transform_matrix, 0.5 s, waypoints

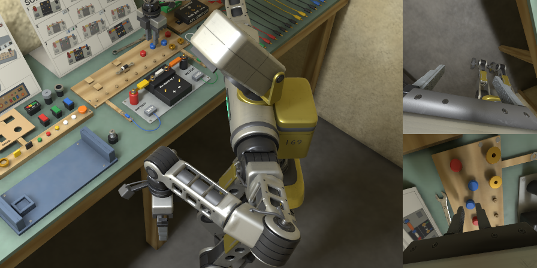R 333 -589 910, 1 0 -100, -70 71 0, 26. L 293 312 1115, 0 0 -100, 0 -100 0, 110. Base. Camera 277 1031 2279, -6 -64 -76, -100 5 4
right matrix: -0.711 -0.703 0.008 0.333 -0.703 0.711 0.004 -0.589 -0.009 -0.002 -1.000 0.910; gripper: 0.026
left matrix: 1.000 0.001 0.000 0.293 0.001 -1.000 0.000 0.312 0.000 0.000 -1.000 1.115; gripper: 0.110
base: 0.000 0.000 0.000

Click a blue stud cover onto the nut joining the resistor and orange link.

right matrix: -0.710 -0.704 0.008 0.333 -0.704 0.710 0.004 -0.589 -0.009 -0.002 -1.000 0.894; gripper: 0.030
